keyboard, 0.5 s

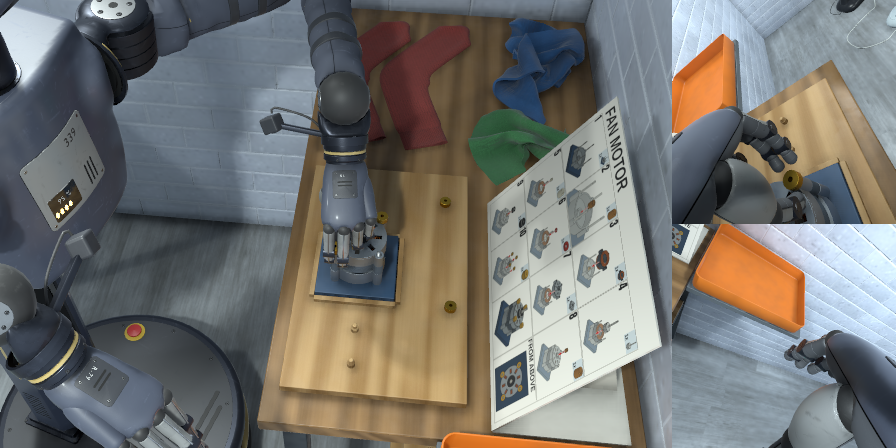R -196 772 353, 0 100 0, 92 0 -38, 96, tips 15 -12 123, 21 106 124, 4 106 125, -13 107 122, -28 104 102. L -1 934 719, 0 100 0, -4 0 100, 26, tips 15 -26 124, 24 -67 125, 6 -67 125, -10 -40 66, -21 -39 60. Camera 1049, 0 78 63, 100 0 0

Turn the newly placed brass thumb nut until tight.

L> a1 r4 w1 x10 thumb 0 -8 -1 index 0 3 0 middle 0 6 -1 little 1 0 -1
